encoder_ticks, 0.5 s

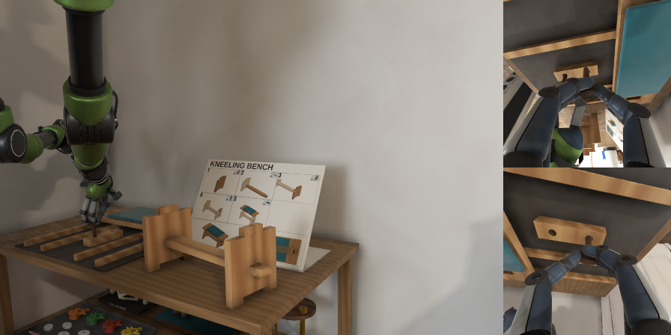R joints -55 30 47 -30 -35 -114, 458 313 827, 0 31 -95, -97 -24 -8, 11, tips 0 -17 145, 12 2 144, -12 19 147. L joints 33 11 87 43 -78 136, 529 381 896, 0 -31 -95, 96 -25 8, 10, tips 0 18 145, 12 0 144, -12 -17 147. Torso joints 717. Base. Camera -382 -838 1169, 83 54 -14, 54 -84 -2
1417,2384,2583,1704,1645,745,11,0,-17,145,12,2,144,-12,19,147,2423,2171,3033,2543,1163,3597,10,0,18,145,12,0,144,-12,-17,147,717,0,0,2048

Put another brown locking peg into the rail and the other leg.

1427,2210,2957,1800,1470,624,0,0,-9,142,12,0,143,-12,7,143,2494,2239,2941,2563,1132,3529,0,0,13,143,12,1,143,-12,-9,145,717,0,0,2048
